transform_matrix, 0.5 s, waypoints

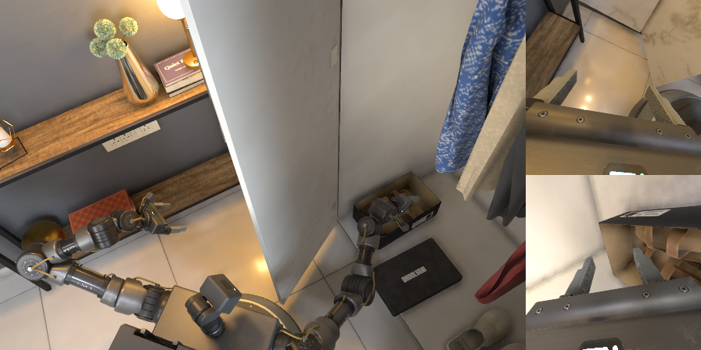R 795 -485 267, 62 -49 -62, -48 39 -79, 62. L 371 308 533, 56 -39 -73, -55 -83 2, 110. Camera -165 -417 1899, 48 29 -83, 33 -93 -13
right matrix: -0.627 -0.477 0.616 0.795 -0.779 0.391 -0.490 -0.485 -0.007 -0.787 -0.617 0.267; gripper: 0.062
left matrix: 0.618 -0.550 0.562 0.371 -0.393 -0.835 -0.385 0.308 0.681 0.017 -0.732 0.533; gripper: 0.110

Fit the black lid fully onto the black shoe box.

right matrix: -0.625 -0.475 0.619 0.812 -0.780 0.388 -0.490 -0.521 -0.007 -0.790 -0.613 0.209
left matrix: 0.618 -0.550 0.562 0.371 -0.393 -0.835 -0.386 0.307 0.681 0.017 -0.732 0.533
